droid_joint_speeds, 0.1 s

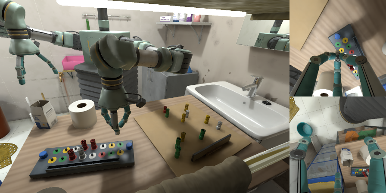R joints 106 25 -83 103 -116 124 127, 449 -81 202, 0 0 -100, 0 100 0, 142, tips 0 -82 147, 71 41 147, -71 41 147. L joints 90 59 -79 95 -133 125 23, 498 376 107, -1 -1 -100, 86 50 -1, 9, tips 0 12 145, 12 -6 146, -10 -7 146. Torso joints 257. Base. Camera 784 590 413, -81 -32 -48, -38 92 3

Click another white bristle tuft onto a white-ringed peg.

[0.00, 0.00, 0.00, 0.01, 0.00, 0.00, 0.01, 0.00, 0.000, 0.000, 0.000, 0.000, 0.000, 0.000, 0.000, 0.000, 0.000, 0.03, -0.51, -0.07, -0.63, 0.00, -0.10, -0.23, 0.88, 0.000, 0.000, 0.000, 0.000, 0.000, 0.000, 0.000, 0.000, 0.000, 0.000, 0.000, 0.000, 0.00]
